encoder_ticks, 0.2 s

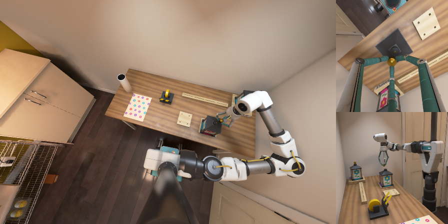R joints 80 80 -59 120 -82 108 -158, 358 -336 1085, 1 0 -100, 95 32 1, 24, tips 0 -18 199, 15 9 199, -17 10 199. Torso joints 374. Base. Camera 52 -1 1873, 35 7 -93, 19 -98 -1
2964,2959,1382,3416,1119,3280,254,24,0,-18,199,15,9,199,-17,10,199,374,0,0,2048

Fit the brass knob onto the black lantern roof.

2964,2936,1376,3439,1124,3278,260,9,0,-5,195,-1,0,193,2,-2,192,374,0,0,2048
